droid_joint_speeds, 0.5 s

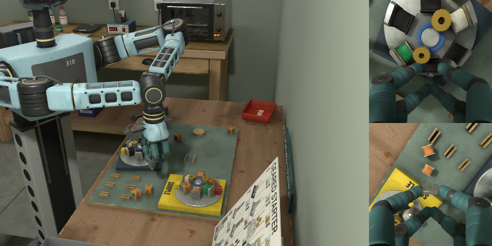R joints 97 -1 -95 51 -81 90 72, 554 21 121, 0 0 -100, -94 33 0, 18, tips 19 -17 130, 19 17 131, -19 5 130, -19 -4 131. L joints 113 46 -118 119 -82 73 -132, 407 159 68, 0 0 -100, -94 34 0, 17, tips 19 16 130, 19 -17 131, -19 -5 130, -19 5 130. Torso joints 669. Base. Camera 1252 -618 733, -60 66 -46, 74 67 -1

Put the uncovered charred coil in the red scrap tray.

[0.00, 0.00, 0.00, 0.00, 0.00, 0.00, 0.00, 0.97, 0.000, 0.000, 0.000, 0.000, 0.000, 0.000, 0.000, 0.000, 0.000, 0.000, 0.000, 0.000, 0.00, 0.06, -0.01, 0.00, -0.01, 0.01, -0.06, 0.99, 0.000, -0.008, -0.006, 0.000, 0.010, -0.013, 0.000, 0.009, -0.011, 0.000, -0.009, -0.011, 0.000, 0.000, 0.000, 0.000]
